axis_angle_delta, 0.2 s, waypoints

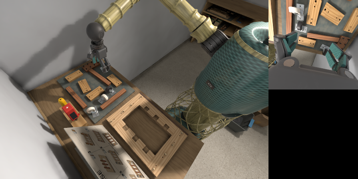R 781 -354 1065, 1 0 -100, 42 -91 0, 99. Base. Camera 821 259 1652, -25 -52 -81, -94 33 8

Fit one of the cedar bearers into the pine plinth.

position: -2.2 2.9 -2.0; rotation: -0.67 -0.74 -0.02 0.5; gripper: 8.8
base: 0.0 0.0 0.0
